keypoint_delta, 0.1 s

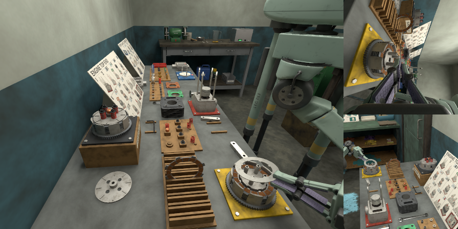R 262 326 256, -61 25 75, -15 -97 20, 1. Base. Camera 431, 0 51 86, 100 -1 0

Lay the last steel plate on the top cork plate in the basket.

R500518498499494502501502500 B500500500
